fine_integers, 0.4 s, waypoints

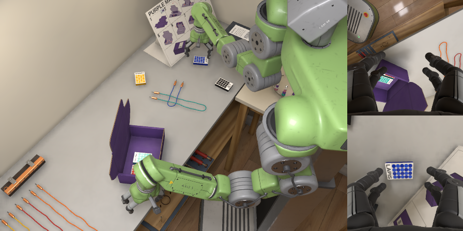R 315 -608 841, 0 0 -100, 100 -2 0, 88, tips 19 -52 147, 18 52 146, -18 52 147, -18 -52 147. L 456 222 934, 17 -4 -98, 82 56 12, 80, tips 18 48 146, 18 -48 146, -18 -48 146, -18 48 147. Base. Camera 297 644 2043, 7 -58 -81, -99 -11 0
31497,-60801,84071,22396,22030,17,8827,1863,-5239,14656,1842,5189,14649,-1842,5176,14678,-1842,-5177,14657,45649,22176,93450,13975,26226,676,8032,1818,4838,14638,1842,-4794,14635,-1842,-4818,14628,-1842,4803,14660,0,0,0

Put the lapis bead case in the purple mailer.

31526,-60703,79611,22281,22029,-67,8878,1863,-5272,14654,1842,5184,14645,-1842,5171,14674,-1842,-5174,14653,45603,22315,93439,13972,26226,660,8079,1820,4861,14638,1842,-4830,14634,-1842,-4855,14626,-1842,4839,14659,5,-8,-2
